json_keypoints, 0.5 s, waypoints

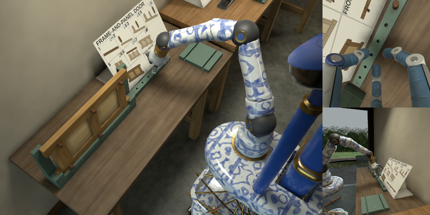R 637 -81 104, 35 -15 -93, -94 0 -35, 29, tips 0 -22 146, 19 11 147, -19 11 147. Base. Camera -23 717 1242, 35 -45 -82, -79 -62 0
{"arm": {"points": [595.5, -63.0, 215.5, 659.8, -81.1, 112.9, 614.3, -81.0, 95.9], "thumb": [0.0, -22.2, 146.4], "index": [19.4, 11.0, 146.8], "middle": [-19.3, 11.4, 146.6]}, "base": [0.0, 0.0, 0.000]}

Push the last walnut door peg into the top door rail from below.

{"arm": {"points": [672.4, -189.6, 198.3, 696.3, -188.2, 78.3, 648.4, -190.8, 78.4], "thumb": [0.0, -21.3, 146.3], "index": [19.1, 10.9, 146.7], "middle": [-18.6, 10.6, 145.9]}, "base": [-0.1, -0.1, 0.000]}
